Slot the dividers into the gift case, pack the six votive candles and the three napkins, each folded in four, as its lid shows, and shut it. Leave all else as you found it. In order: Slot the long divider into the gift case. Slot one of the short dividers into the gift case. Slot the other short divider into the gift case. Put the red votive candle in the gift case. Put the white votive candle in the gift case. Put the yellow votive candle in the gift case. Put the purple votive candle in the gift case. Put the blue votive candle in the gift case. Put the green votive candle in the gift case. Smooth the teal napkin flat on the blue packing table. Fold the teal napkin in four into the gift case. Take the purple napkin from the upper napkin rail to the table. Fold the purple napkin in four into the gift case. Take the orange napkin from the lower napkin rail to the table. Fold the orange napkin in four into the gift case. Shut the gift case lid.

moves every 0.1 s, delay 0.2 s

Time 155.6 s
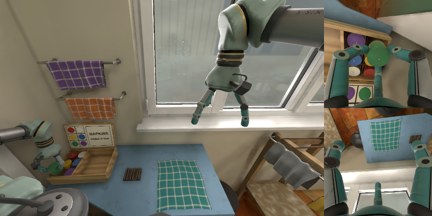C528 R540543321500600500417500556142t500418647i571541647m429541647e575501261 L353634337491599490433487426044t500531646i525485645m474486646e367545279 E534528

L501500499
L501503500
L500505500
L500508500
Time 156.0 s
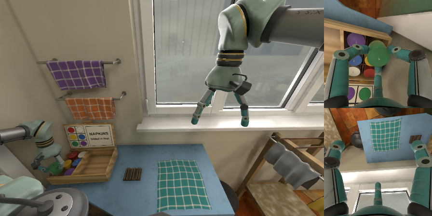C528 R540543321500600500417500556142t500418647i571541647m429541647e575501261 L353634337491599490433487427044t500531646i526485645m474485646e367545279 E534528

L500510500500500500500
L501511499
L501512499
L501511499
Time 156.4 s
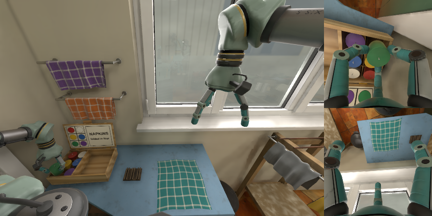C528 R540543321500600500417500556142t500418647i571541647m429541647e575501261 L353638338491599490433487427044t500531646i526485645m474485646e367547281 E534528

L500509499
L500507498
L500506498
L501504498
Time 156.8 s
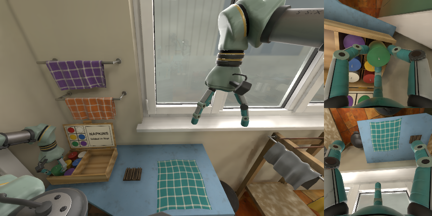C528 R540543321500600500417500556142t500418647i571541647m429541647e575501261 L353642338491599490433487427044t500531646i526485645m474485646e368548282 E534528

L501503498
hold
hold
hold
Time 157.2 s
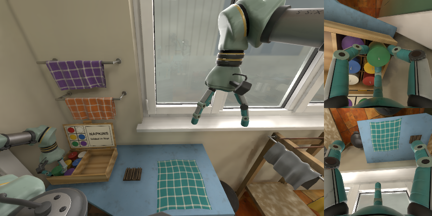C528 R540543321500600500417500556142t500418647i571541647m429541647e575501261 L353643338491599490433487427044t500531646i526485645m474485646e368549283 E534528

L500498499
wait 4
Lt500494498i493506497m508504497
Lt500498499i497502499m503502499
Lt500501500i501500500m499500500
Lt500502500i501499500m498499500
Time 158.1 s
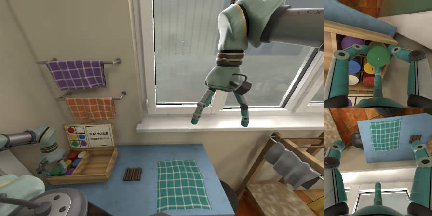C528 R540543321500600500417500556142t500418647i571541647m429541647e574501261 L353643338491599490434487426044t500531646i526485645m474485646e368549283 E534528

Lt500502500i501499500m498499500
Lt500502500
Lt500503501i501499500m499500500
Lt500504501
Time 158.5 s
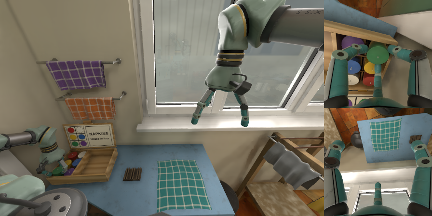C528 R540543321500600500417500556142t500418647i571541647m429541647e574501261 L353643338491599490433487427048t500532645i528484646m472484646e368549283 E534528

hold
Lt500505501
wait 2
R501501497500499500500t500502501i497498501m503498501 L500497499t500505501
R502504495500498500500t500509503i489494504m511494504 L500495499t500506501
R504509493500496500500t500504501i498499501m502499501 L500490499
R506514490500494500500t500509502i488493503m512493503 L502486499t500499500i502499500m498499500e499500498
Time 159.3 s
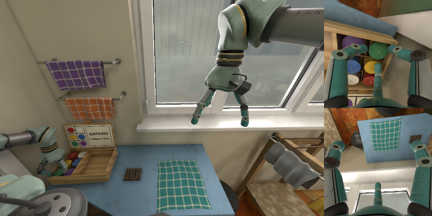C528 R540543321500600500417500556142t500419647i569540647m431540647e575501261 L353643338491599490434487426052t500535646i529483646m471484646e368549283 E534528

R509518488500492500500t500498498i503501498m497501498 L506482499500502499500t500498500i502499501m498498501
R510522485500490500500t500499498i502501497m498501497 L511480499500504499500i502499501m498498501
R511524484500489500500t500500498i503502497m497502497 L519481499501509498500
R510526484500488500500t500504499 L527483499501513498500i501500500
